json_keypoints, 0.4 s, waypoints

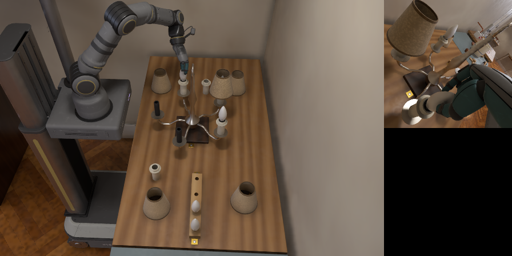R 411 207 229, 1 0 -100, 27 -96 0, 12, tips 8 21 104, 15 53 105, 5 38 53. Base. Camera 481 -927 1165, -2 65 -76, 100 4 1
{"arm": {"points": [410.2, 206.9, 349.0, 406.8, 222.2, 229.0, 415.3, 191.8, 229.0], "thumb": [8.4, 20.9, 104.0], "index": [15.1, 52.6, 104.6], "middle": [5.2, 37.6, 53.1]}, "base": [0.0, 0.0, 0.000]}

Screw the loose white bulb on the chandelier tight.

{"arm": {"points": [408.4, 205.8, 359.2, 404.5, 221.2, 239.2, 412.8, 190.4, 239.2], "thumb": [9.0, 20.0, 103.2], "index": [15.8, 53.8, 105.4], "middle": [5.2, 37.7, 53.0]}}
